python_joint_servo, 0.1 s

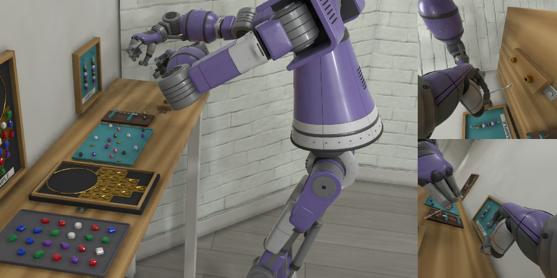R joints 70 21 -32 36 109 -72 -86, 619 -117 113, 17 53 -83, 26 78 56, 10, tips 17 29 106, 17 65 107, 6 43 75, -10 41 66. L joints 68 23 -83 107 -5 -59 9, 523 -54 112, 81 21 -54, -31 95 -9, 0, tips 18 -40 106, 20 -51 107, 7 -44 64, -10 -42 57. Torso joints 519. Base. Camera -265 1495 729, 32 -84 -44, -93 -37 4
right.servo_j([1.215, 0.367, -0.562, 0.626, 1.900, -1.254, -1.509])
right.gripper.move(0.010)
right.move_thumb(0.017, 0.029, 0.106)
right.move_index(0.017, 0.065, 0.107)
right.move_middle(0.006, 0.043, 0.075)
right.move_ring(-0.010, 0.041, 0.066)
left.servo_j([1.188, 0.403, -1.457, 1.860, -0.086, -1.034, 0.157])
left.gripper.move(0.000)
left.move_thumb(0.018, -0.040, 0.106)
left.move_index(0.020, -0.051, 0.107)
left.move_middle(0.007, -0.044, 0.064)
left.move_ring(-0.010, -0.042, 0.057)
torso.move(0.519)
base.move(0.000, 0.000, 0.000)

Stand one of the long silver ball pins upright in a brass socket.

right.servo_j([1.214, 0.368, -0.561, 0.628, 1.901, -1.253, -1.508])
right.move_ring(-0.010, 0.040, 0.067)
left.servo_j([1.137, 0.300, -1.498, 1.820, -0.327, -1.147, 0.178])
left.move_thumb(0.018, -0.042, 0.105)
left.move_index(0.020, -0.049, 0.105)
left.move_ring(-0.010, -0.041, 0.058)
